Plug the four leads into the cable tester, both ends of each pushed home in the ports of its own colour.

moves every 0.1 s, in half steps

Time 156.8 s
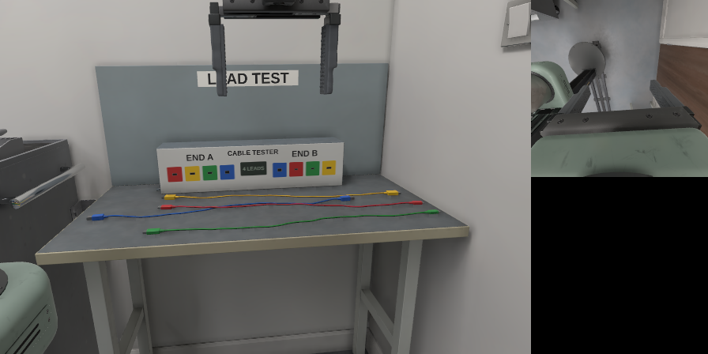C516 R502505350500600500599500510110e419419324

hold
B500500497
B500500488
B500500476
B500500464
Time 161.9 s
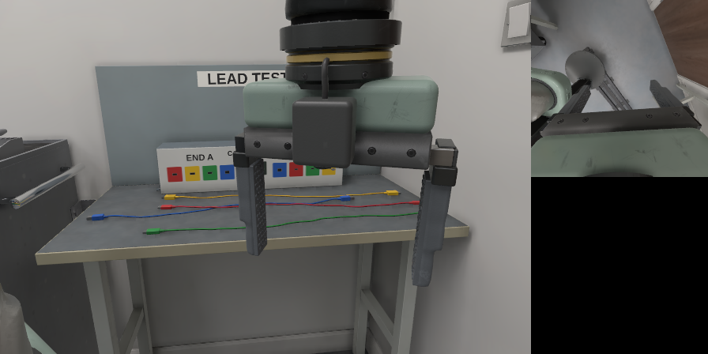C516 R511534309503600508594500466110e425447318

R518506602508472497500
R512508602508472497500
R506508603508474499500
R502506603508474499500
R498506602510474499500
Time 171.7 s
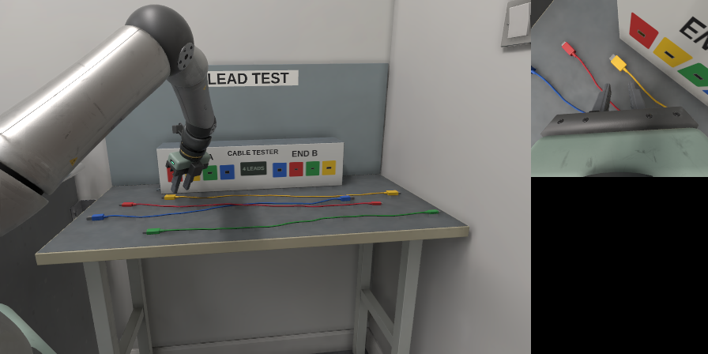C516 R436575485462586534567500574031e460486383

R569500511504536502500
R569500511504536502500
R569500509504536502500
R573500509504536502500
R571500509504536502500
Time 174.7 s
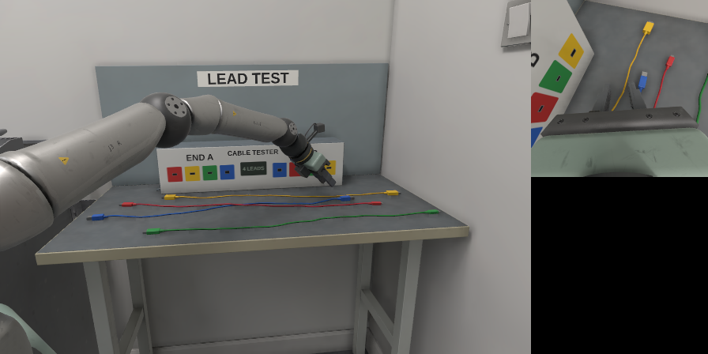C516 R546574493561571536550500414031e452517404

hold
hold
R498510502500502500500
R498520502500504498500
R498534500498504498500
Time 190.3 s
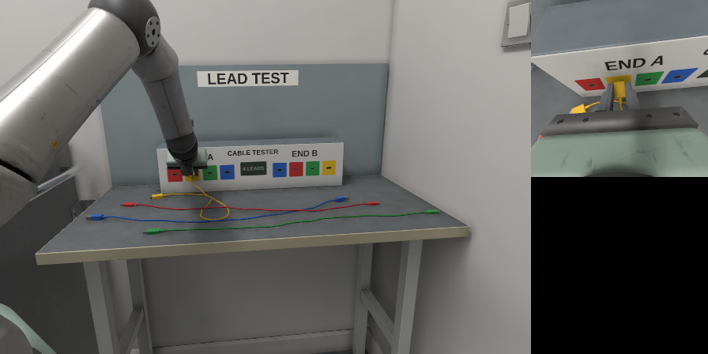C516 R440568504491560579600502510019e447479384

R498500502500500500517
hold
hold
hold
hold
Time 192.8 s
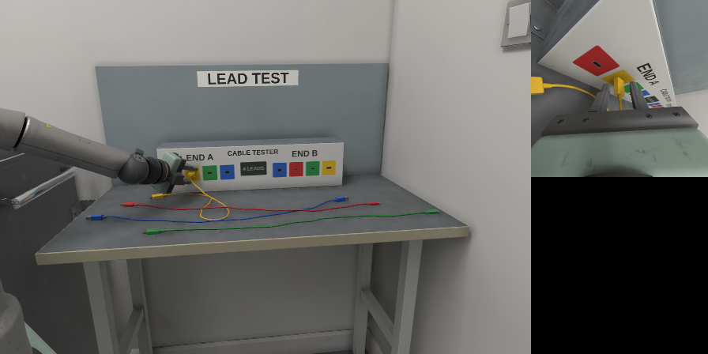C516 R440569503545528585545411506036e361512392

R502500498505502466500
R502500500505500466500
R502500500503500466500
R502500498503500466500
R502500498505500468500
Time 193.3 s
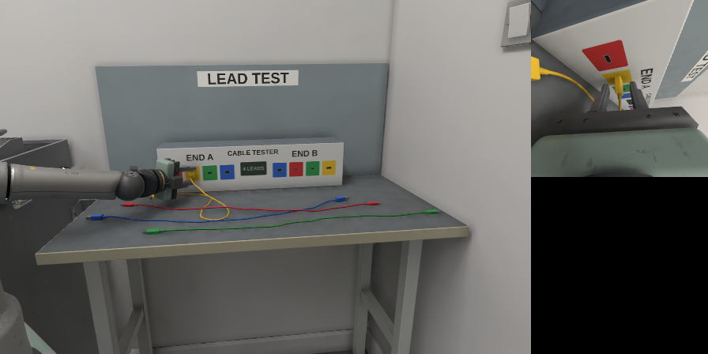C516 R441569503551510585515401502036e351541389

R502500500505500470500
R500500500502502478500
R500500498501502488500
R500500500503500494500
hold
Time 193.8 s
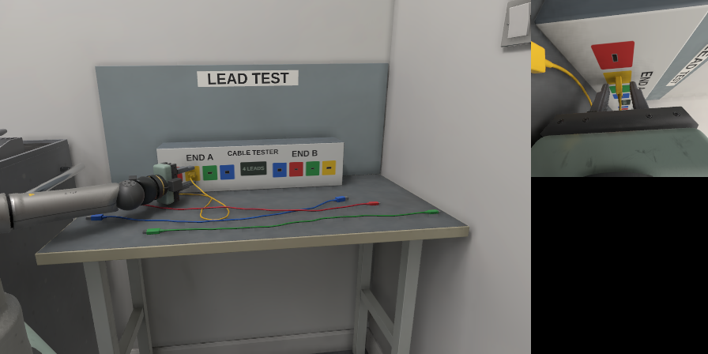C516 R441569503553500585500400500036e350559386

hold
R500500498500500500464
hold
R500500500
hold
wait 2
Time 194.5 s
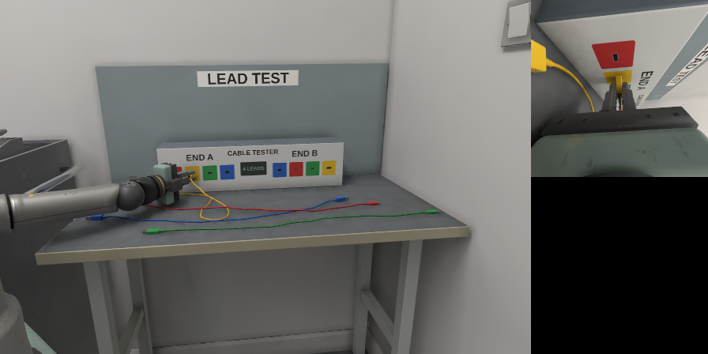C516 R441569503553500585500400500009e350560386

R501500490
R502498478
R503486468
R504470464
R506450477
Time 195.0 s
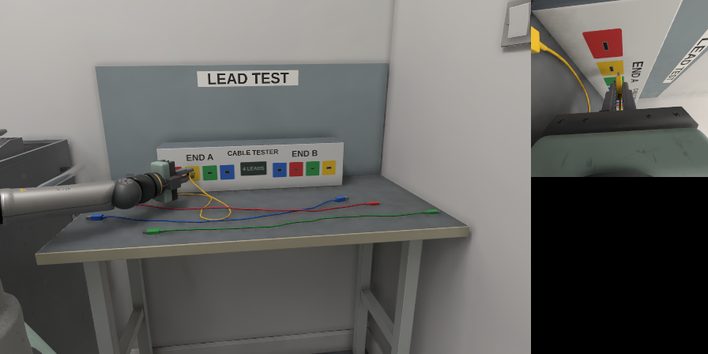C516 R441564497552500585500400500009e347555384

R515436487
R547446497
R578466502
R596486508
R599496510
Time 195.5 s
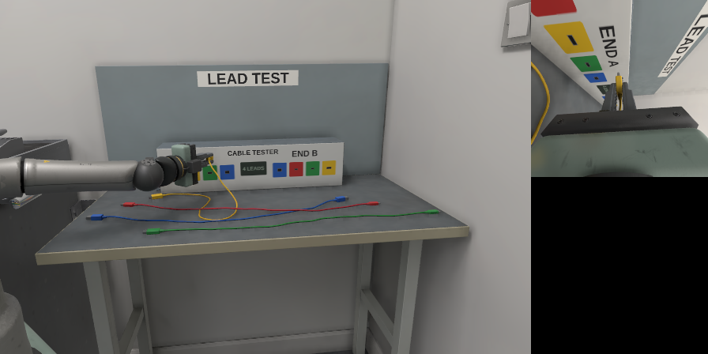C516 R460554497553500585500400500009e354541392

R601500510
R601500510
R601500510
R601500510
R602500508e585502539
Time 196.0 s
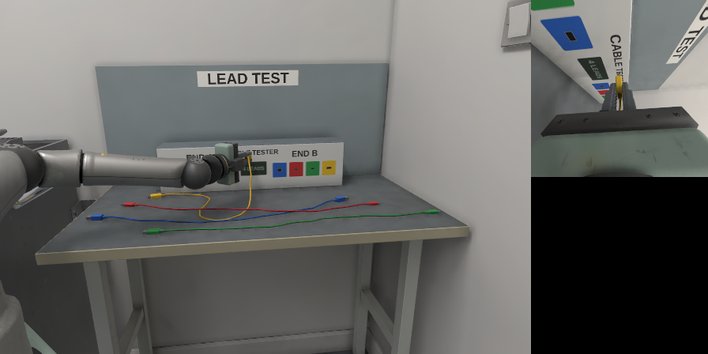C516 R488554499553500585500400500009e376539406

R602500508e589506535
R601500510e590502529
R601500510e596502526
R601502510e596504520
R602500508e597506514
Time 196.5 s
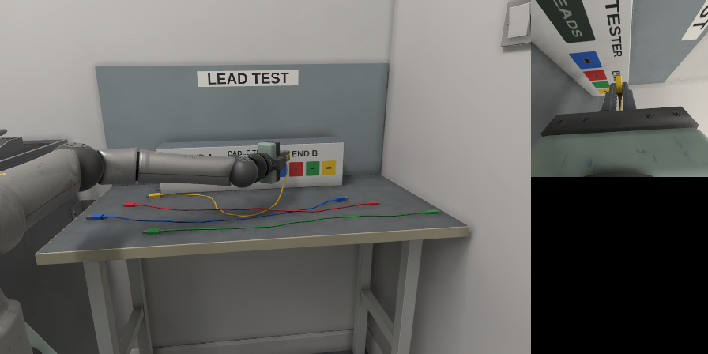C516 R517554502553500585500400500009e403540414

R602500508
R601502510
R599502510
R596508510
R581524512
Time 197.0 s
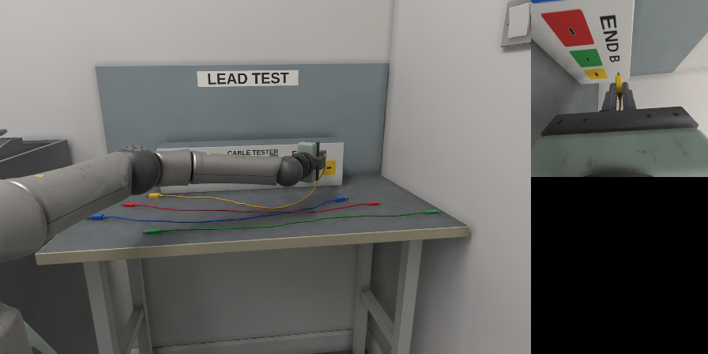C516 R545555505553500585500400500009e432542413

R563540514
R534550518
R515554516
R503544512
R499532508
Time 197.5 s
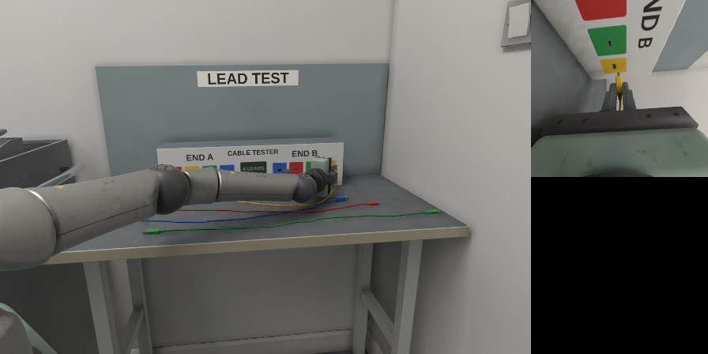C516 R552568509553500585500400500009e447551409

R500516504
R500504500
hold
hold
R499500508
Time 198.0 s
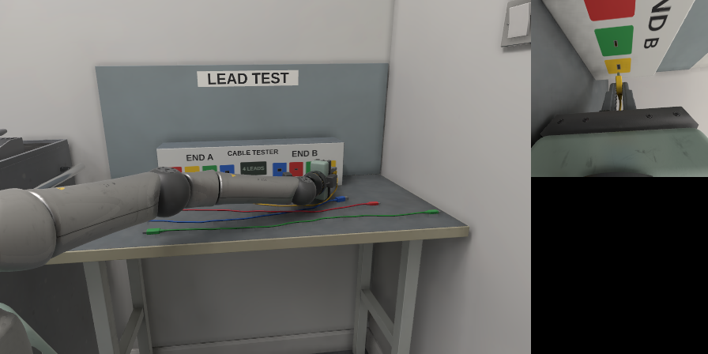C516 R552569509553500585500400500009e448552408

R498498516
R498500518
R496500518
R498500516
R498500516
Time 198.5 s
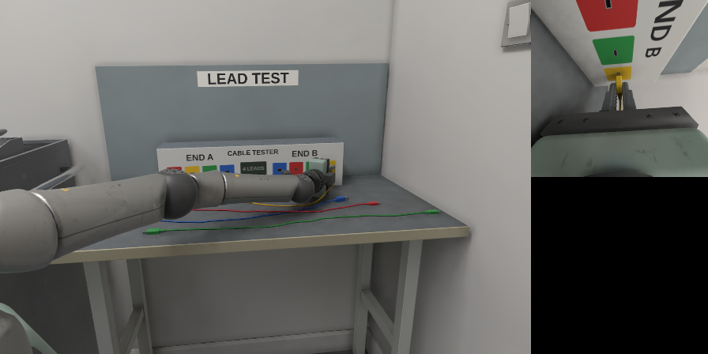C516 R552569514553500585500400500009e452553407

R494500519
R488500523
R483500524
R481500524
R481500524
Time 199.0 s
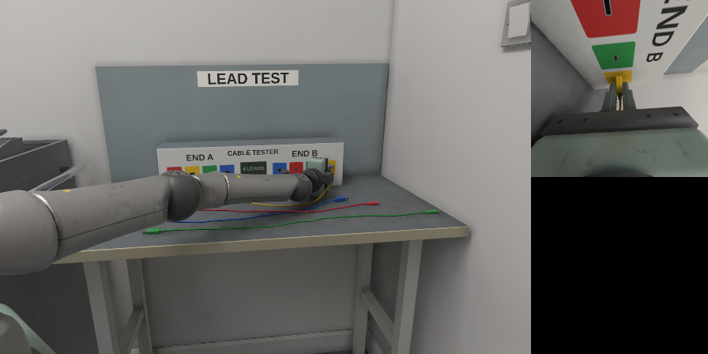C516 R551569515554500584500400500009e454554406

hold
hold
R491500513500498500500
R500500504500500500500
R500500504
R500500504500500500522
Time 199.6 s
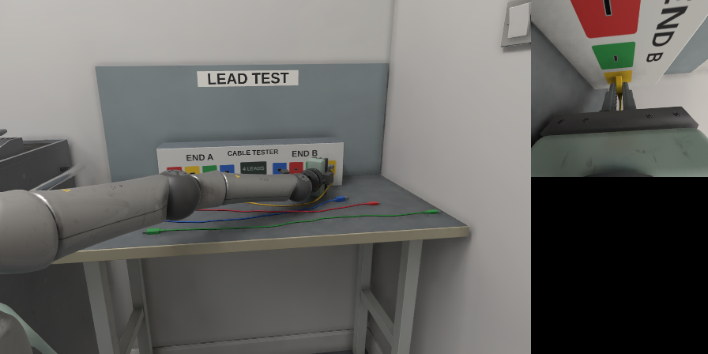C516 R551569515555500584500400500009e453553406

R497500506
hold
hold
R498500498
R491498493e475502512
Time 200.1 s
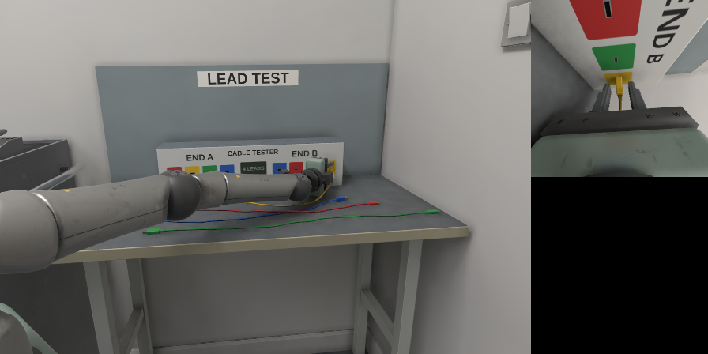C516 R551569516555500584500400500031e453553406

R479494486e452498521
R468490475500500502500e427486527
R463482466499502506500
R475472473500504516500
R492462483501506526500
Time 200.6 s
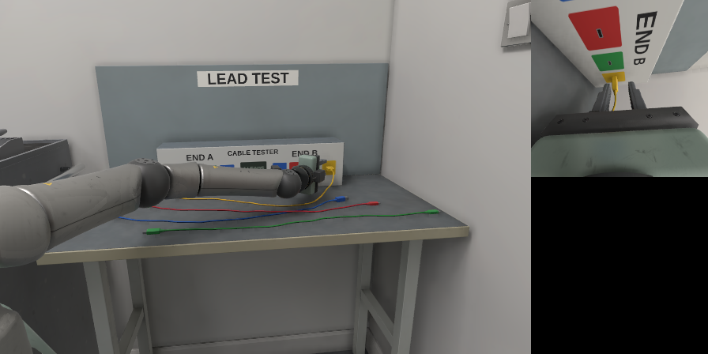C516 R543565509555503583506400500031e436547412

R499458486501506532500
R491460485499502534500
R476474479497492532500
R458490476497482528500
R446504472495476526500
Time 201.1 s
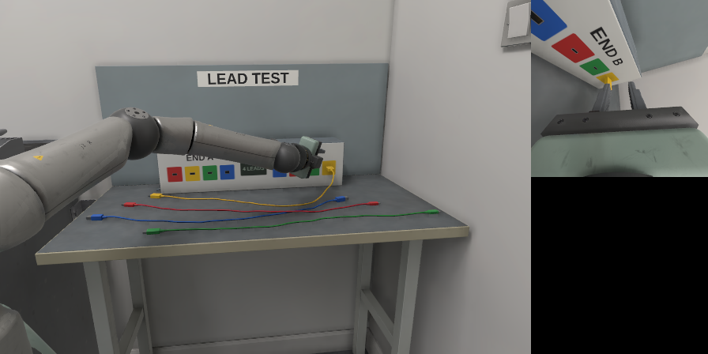C516 R538557504549520585535406501031e434522411

R443508472494474523500e491448489
R441508470494472521500e493458489
R441510470492472521500e499460488
R443510466490472521500e501462486
R441508466488472521500e503468488
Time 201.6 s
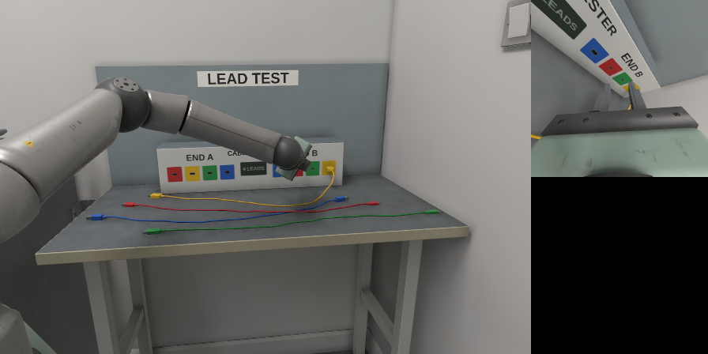C516 R522559495520533592552417519031e432509407

R441508466488472519500
R439508464486472519500
R440510462484472518500
R440508462484472517500
R438508462482472514500e495486493
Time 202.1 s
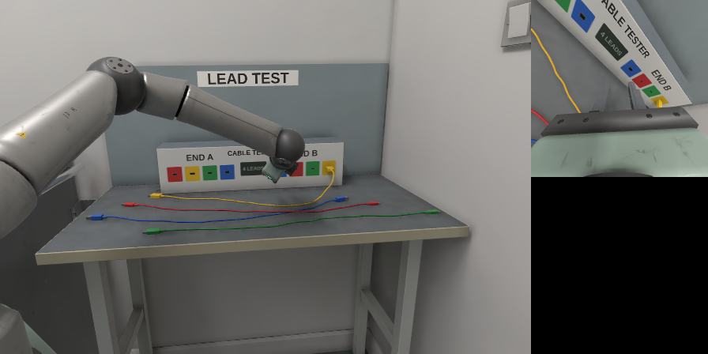C516 R504562485489546588558431543031e432501404

R438510460481472512500e492490497
R436510459479472512500e490490497
R438508456479474512500e488490497
R436508455479474508500
R434510455477472506500
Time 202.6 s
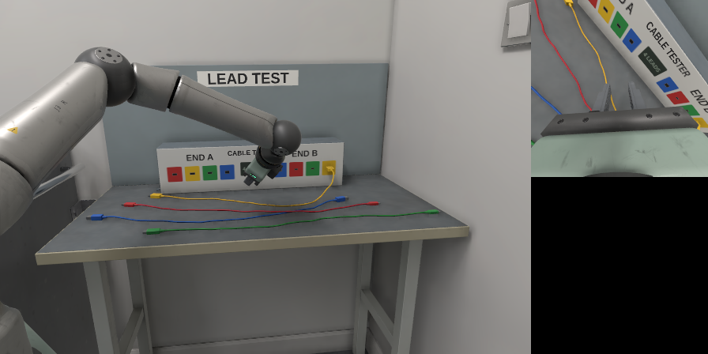C516 R486564473463559571551449569031e428497403

R434510453475472506500
R434510453476474504500
R435510451476474500500e462496500
R433510451476474498500e456498502
R431510451474472495500e450496499
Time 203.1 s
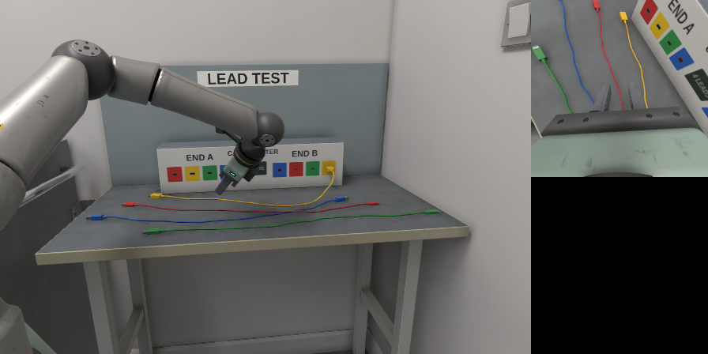C516 R466567460446572544533469589031e418495402

R433510449477472492500e446494497
R433510447477474490500e439494492
R431510447477474488500e433494489
R429510447479474486500e425492484
R429510447482474484500e420492480
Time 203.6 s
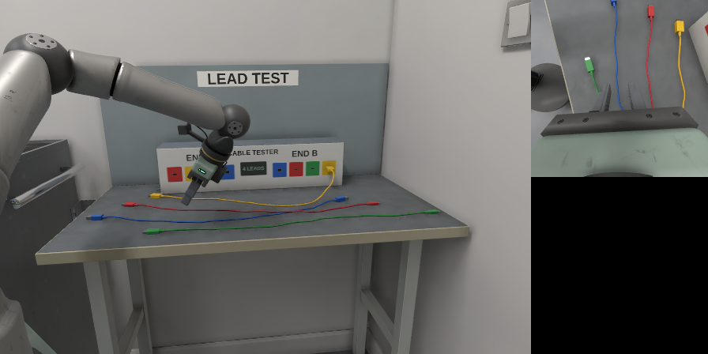C516 R447570445447584514507488599031e401492399

R437510449485476484500e422494476
R446508458487480485500
R455506465491484487500
R464504474495488489500
R478502484497492492500
